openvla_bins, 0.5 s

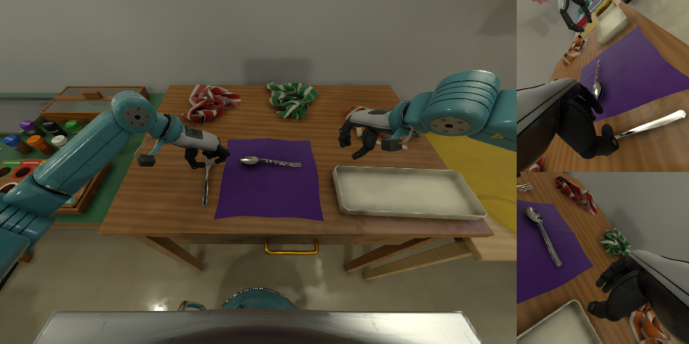R 235 -60 485, 0 57 82, -34 -77 54, 28, tips 15 25 124, 21 68 125, 4 68 125. L -133 -20 536, 1 57 82, -95 26 -17, 13, tips 17 -27 106, 17 -67 108, 7 -44 74. Base. Head 0 55. Camera 1290, 0 -57 -82

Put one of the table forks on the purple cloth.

128 128 128 128 128 128 73 128 128 128 128 128 128 128 128 128 117 144 146 127 155 167 35 128 128 128 128 128 128 128 128 128 128 128 128 128 128
